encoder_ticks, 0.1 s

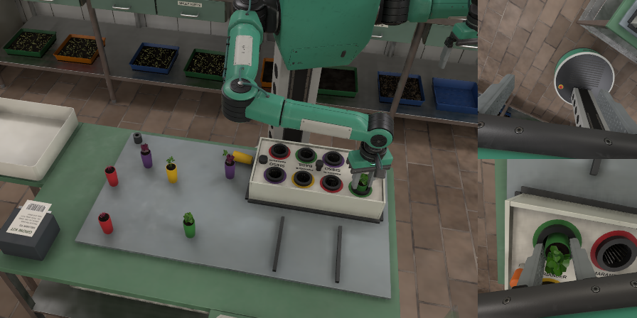R joints 86 17 -90 83 -93 89 67, 626 -12 114, 0 -1 -100, 0 -100 1, 33. L joints 108 71 -75 126 -66 111 -119, 398 332 338, 0 0 -100, 0 -100 0, 110. Torso joints 657. Base. Camera 1403 -512 1110, -68 12 -73, 17 99 1
3032,2236,1025,2996,984,3059,2810,33,3275,2853,1189,3487,1302,3310,695,110,657,0,0,2048

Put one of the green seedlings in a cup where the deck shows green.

3031,2235,1025,2995,984,3059,2810,42,3275,2853,1189,3487,1302,3310,695,110,657,0,0,2048
